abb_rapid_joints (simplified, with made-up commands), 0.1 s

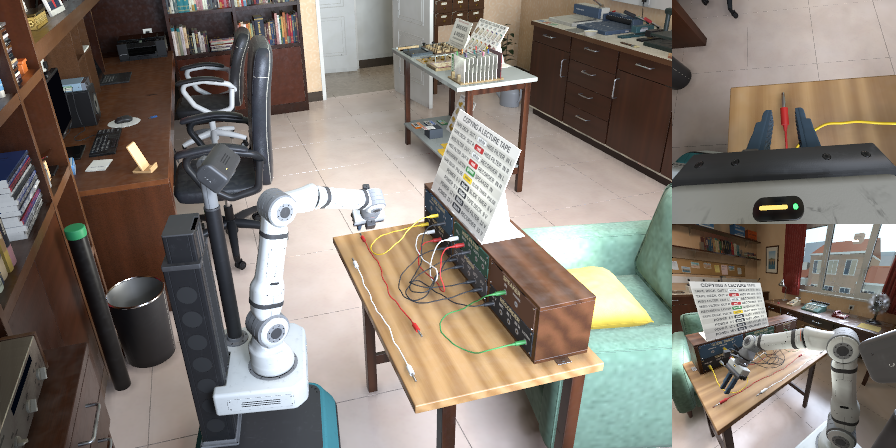R joints -31 7 104 44 61 -89, 418 372 820, -11 64 -76, 98 17 0, 28. Torso joints 124. Camera 257 -1567 1862, 3 88 -47, 100 -7 -7
MoveAbsJ [-30.9,7.1,103.7,43.8,60.7,-88.5], v10, fine, tool0;
g_MoveTo 28.1;
Set_torso [123.9];

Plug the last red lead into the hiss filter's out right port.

MoveAbsJ [-31.2,7.3,104.2,44.1,59.9,-88.9], v20, fine, tool0;
g_MoveTo 24.1;
